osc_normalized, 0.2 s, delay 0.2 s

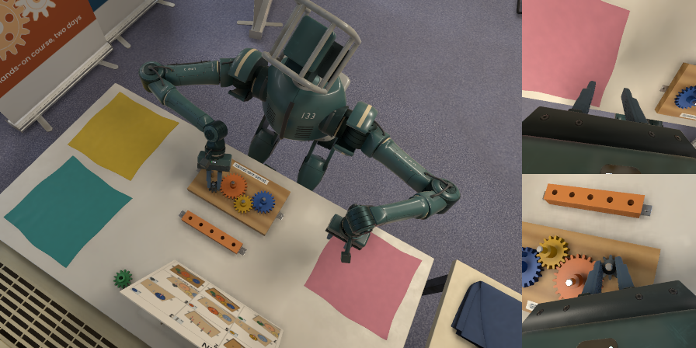R 406 -128 851, 49 23 -84, 43 -90 0, 23. L 388 333 945, 1 0 -100, 1 -100 0, 48. Base. Camera 763 208 1955, -39 -17 -90, -51 86 6

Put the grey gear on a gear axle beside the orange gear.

[0.001, 0.001, -0.011, 0.000, 0.000, 0.000, 1.00, 0.000, 0.000, 0.000, 0.000, 0.000, 0.000, 0.13, 0.000, 0.000, 0.000]
